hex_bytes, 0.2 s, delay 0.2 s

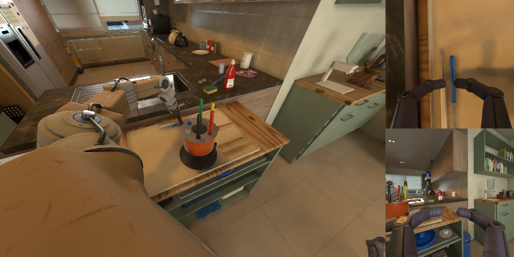R 419 366 56, 5 -25 97, 100 6 -4, 23, tips 0 -20 130, 0 19 130. L -81 544 676, 21 93 30, 41 20 -89, 13, tips 0 15 130, 0 -15 130. Base. Head 50 42. Camera 591, 0 67 74, 100 0 0

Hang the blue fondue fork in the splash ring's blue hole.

800800800800800800D168008008008008008007CE82D85D8057E5808E46800800800800800800800800800800800
